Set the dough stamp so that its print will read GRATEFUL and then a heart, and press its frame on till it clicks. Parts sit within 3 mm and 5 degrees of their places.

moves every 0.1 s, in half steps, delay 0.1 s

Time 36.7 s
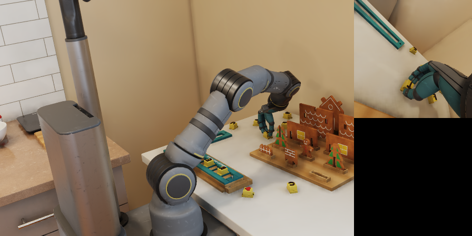C520 R561648597500600500462500593022t513522604i517556605m503556605e527582515

Ri500496500
Rt500503499i500498499m500499499
Rt501511497i500494498m500497498
Rt502519494i500489496m501495497
R502496499t502519494m501494498
R502484499500498500500t502519494i499487496m500493498
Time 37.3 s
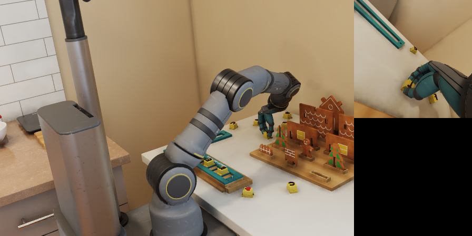C520 R561648597500600500463500593017t513524604i518554605m504554605e527582515

R498468497503496498500
R490440490510484490500
R481416477521470481500
R463406455533452467500
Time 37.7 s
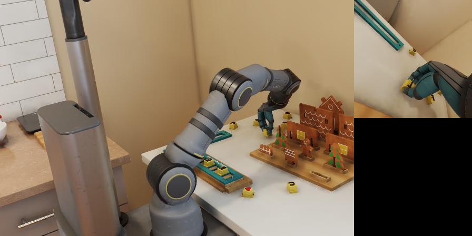C520 R561645597501600501460499592017t513524604i517554605m503554605e526581514

R443414432539440458500
R423438415534430454500
R412462403521422456500
R406482397504414463500
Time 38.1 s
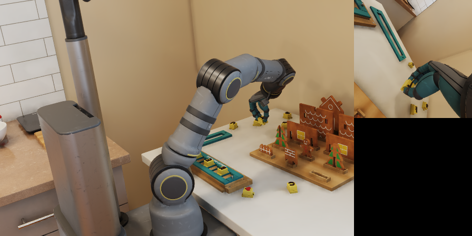C520 R554631589517596522436493577017t513524604i517554605m503553605e517570502

R404492394488408469500
R404498394477406474500
R404500394472406478500
R403500392469406483500
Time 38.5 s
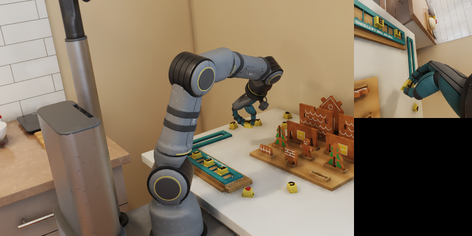C520 R539628572522592531407511534017t513524604i517554605m503553605e498562497

R404500394464408491500
R407502394456412504500
R409506398447418515500
R416518405449428521500
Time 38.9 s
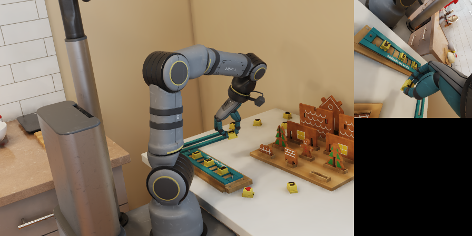C520 R526629557516595525402519491017t513524604i517554605m503553605e488561499

R425530413453438520500t501519494i500488496
R446538437467456516500
R468540461481472511500
R486530480
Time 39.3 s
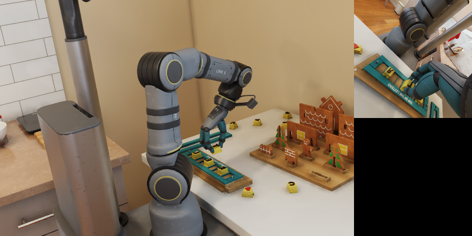C520 R513634542502600503412503453017t513524604i518554605m503554605e487561500

R497518492
hold
hold
hold
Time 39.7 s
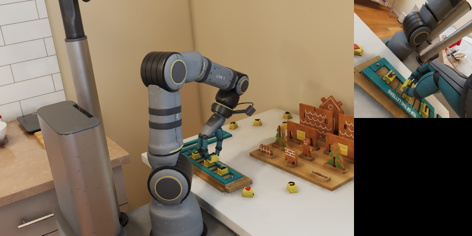C520 R512637541500600500414500450017t513524604i518554605m503554605e488561500

R502500499
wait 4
R502508499500498500500
R502516499499496498500
R502522499
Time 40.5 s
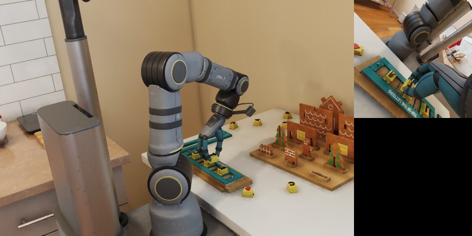C520 R512637541500600500414500449017t513524604i518554605m503554605e488561500

R500524500
R500522500
R500518500
R503516500
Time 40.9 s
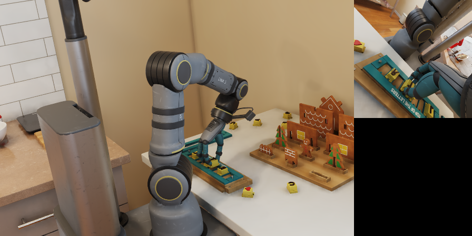C520 R512641541500600500414500448017t513524604i518554605m503554605e491561500

R502514499
R502510499
hold
hold
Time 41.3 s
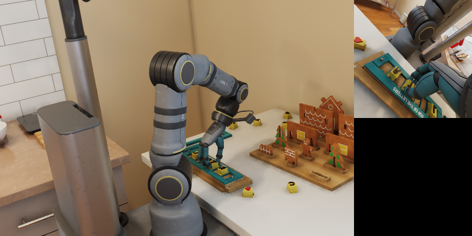C520 R512643541500600500414500448017t512524604i518554605m503554605e493562500

hold
R502502499t501515495i500491497m501495498
Rt500505499i500497499m500498499
Rt500499500i500501500m500501500
R502500499t500499500i500501500
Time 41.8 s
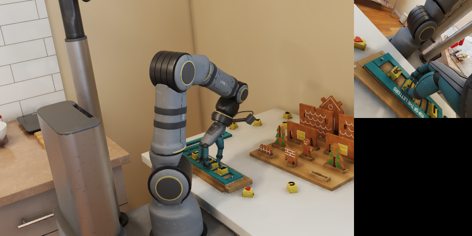C520 R512643541500600500414500448020t512523604i518555605m503555605e493562500

R502496499t500498500i500502500m500502500
R502490499t500498500i500502500m500503500
R500482500t500495500i500506500m500506500
R502472503501504502500
R508456521501518502500
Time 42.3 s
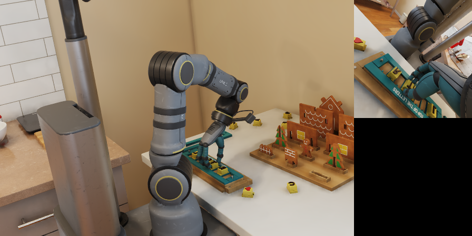C520 R512642541500600500414500448025t512520604i518558605m503558605e492562500

R518444543501536502500
R527448574502560503500
R535460595503578505500
R537476606503590508500
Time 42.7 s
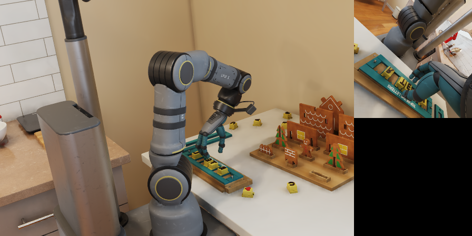C520 R514634548500600501406500466032t512517604i518561605m503561605e496562499

R538486607504598509500e571518497
R537494606504602512500
R537496601504604512500
R534498598502606513500
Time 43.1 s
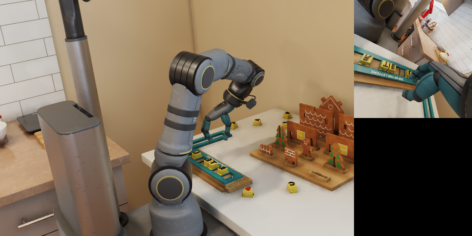C520 R518632562497600502400497509032t512517604i518562605m503561605e505564499

R535498595502606513500
R534500594501606516500
R535500592501606516500
R534500591500604517500
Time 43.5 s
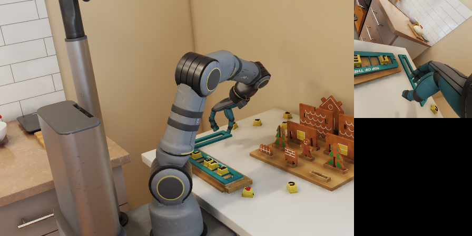C520 R523632577492600506421490560032t512517604i518562605m503561605e507565500

R534500591498604518500
R533500592497604519500
R534500594497604519500
R534500598494604519500
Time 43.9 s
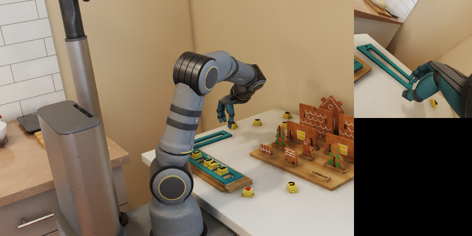C520 R527632592487599510465486592032t512517604i518562605m503561605e506565501

R537502601492604520500
R537504608492602520500
R537508613491598519500
R535520610491590516500
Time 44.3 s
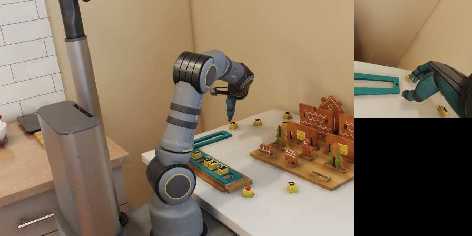C520 R532633607482598513519491598032t512517604i518562605m503561605e505566508

R533532599492578513500
R523540572496556508500
R514540544498536504500
R507530520
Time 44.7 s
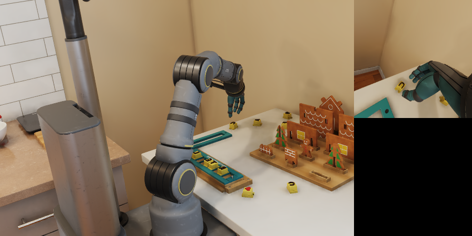C520 R537637623479597516561500580032t512517604i518562605m503561605e503572524

hold
R503506500499504498500
R502502499
hold
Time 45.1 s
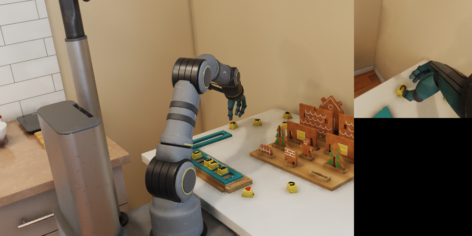C520 R537640625480597517565500576032t512517604i518562605m503561605e503573526

hold
hold
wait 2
R498514501
R495528503
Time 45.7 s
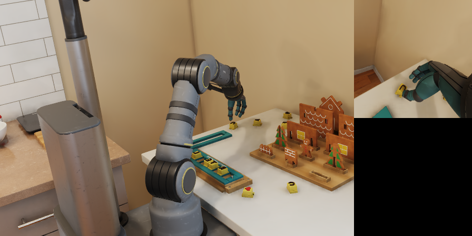C520 R537641625481597517565500576032t512517604i518562605m503561605e503573526

R493540505
R493540505t500504500i500497500m500497500
R495532503t500506500i500495500m500495500
R497522502i500495500m500495500
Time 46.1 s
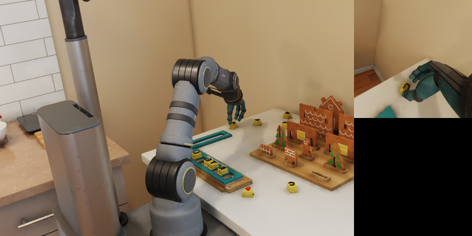C520 R536645626481597517565500576031t512518604i518561605m503561605e503574528

Rt500505500i500495500m500495500
Rt500504500i500495500m500495500
Rt501502499i500498499m500499499
Rt501510497i500495498m501497498
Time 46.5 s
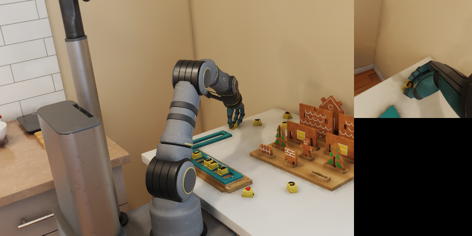C520 R536648626481597517565500576020t512523605i518555606m503555606e503575529

Rt502518494i499490496m501495497
Rt502519493i499489496m501493497
R502496499i499489497
R502486499t501518494m500492497
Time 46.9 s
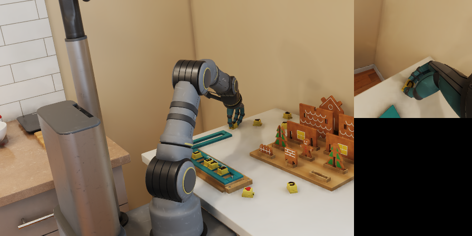C520 R536648626481597517565500576018t513525604i517554605m504556605e503575529

R500470497502494499500i500488496
R496444491505478497500t501517495i500487496
R492422481506460491500
R482412461507438485500
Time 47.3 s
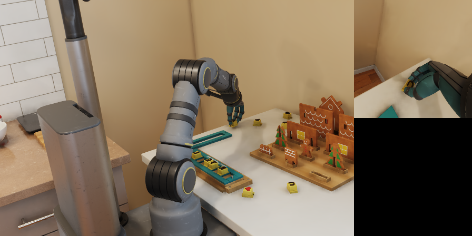C520 R535644626481597516561499579017t513525604i518554605m504554605e504573525

R473414441506422481500
R464430425504408478500
R458448415501402477500
R455468412500398478500
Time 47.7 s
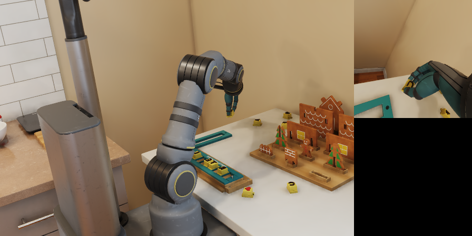C520 R532632617485598512525492596017t513525604i518554605m504554605e508569513

R454482413496398481500
R456490413495396482500
R456496416492396486500
R459498417491394487500
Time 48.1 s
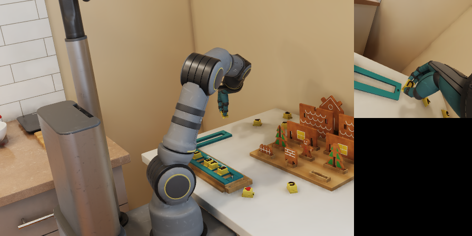C520 R525629604492600504472494596017t513525604i518554605m504554605e510568507

R459498417488396489500
R459498417486396490500
R459500417483396493500
R459500417481396497500
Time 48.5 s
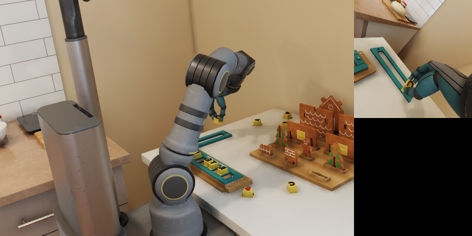C520 R519628591499600496426502567017t513525604i518554605m504554605e513569506

R458500415479396498500
R457500411478396500500
R455502407477398502500t501518493m500494498
R453506401476400504500
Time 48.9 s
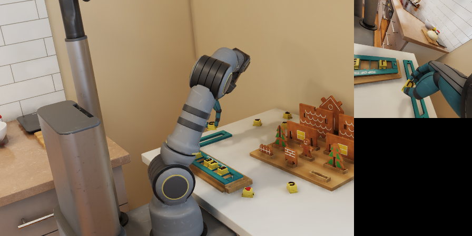C520 R513629578506599487402508518017t513525604i518554605m504554605e514570508

R451510398476402507500
R453522401477410509500
R459534409481424508500
R471542435486446508500
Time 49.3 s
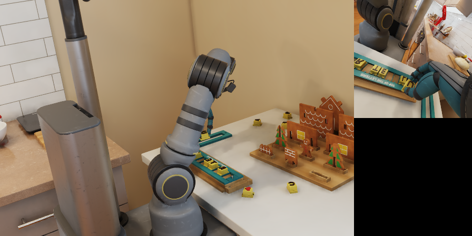C520 R507630564511598481404506473017t512525604i518554605m503554605e513569507

R484542460492468506500
R492530481
hold
R500506497
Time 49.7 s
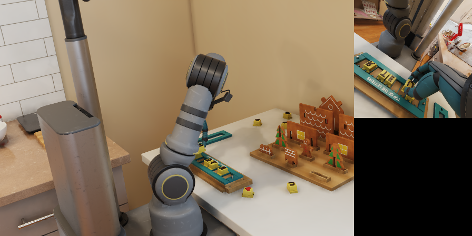C520 R503637556513597478413500451017t512525604i518554605m503554605e513569507

R502502499500498500500
hold
Rt503518494
hold
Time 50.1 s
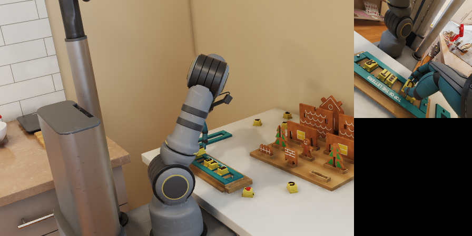C520 R503637556513597478414500450017t512525604i518554605m503554605e513569508

hold
hold
hold
R502508499501502504500
R502516499500502510500
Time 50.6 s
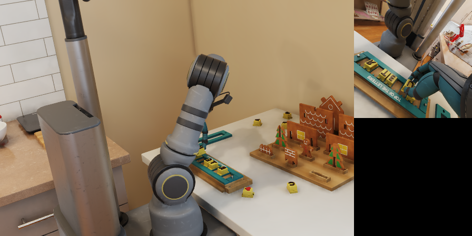C520 R503637556513597478414500450017t513525604i518554605m503554605e513569508

R503522500
R503524500500500507500
R503522500
R502518499
